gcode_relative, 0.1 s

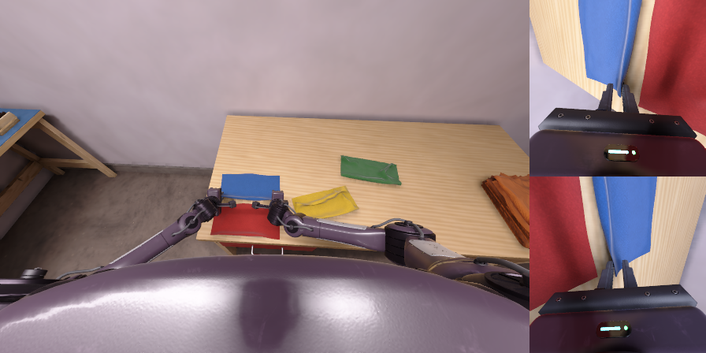R 471 -54 830, 64 -3 -77, 77 -4 64, 16. L 484 208 830, 64 -3 -77, -77 4 -64, 16. Base. Head 0 58. Camera 123 1 1588, 53 0 -85, 0 -100 0

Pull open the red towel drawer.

T1 G91 G1 X-4.7 Y0.3 Z4.8
T2 G91 G1 X-4.3 Y0.2 Z5.0
